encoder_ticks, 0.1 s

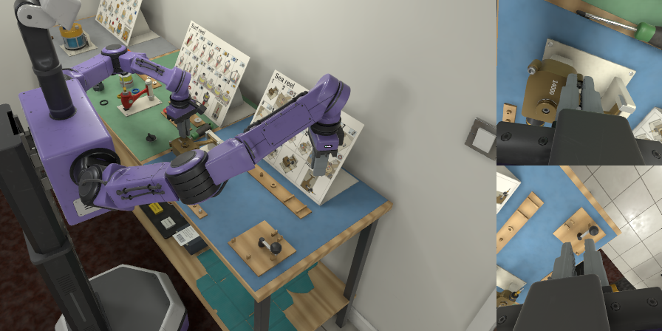R joints 138 51 49 62 -18 -130 75, 540 -467 331, 0 0 -100, -42 -91 0, 15. L joints 82 41 99 118 -53 -119 -137, 414 99 114, 0 0 -100, 96 29 0, 8. Torso joints 716. Base. Camera -10 -1050 1043, 38 64 -67, 86 -51 0
3623,2628,2611,2751,1842,569,2903,15,2983,2517,3179,3388,1450,694,487,8,716,0,0,2048

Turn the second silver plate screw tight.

3622,2628,2611,2750,1841,570,2901,15,2975,2512,3187,3383,1451,684,455,0,716,0,0,2048
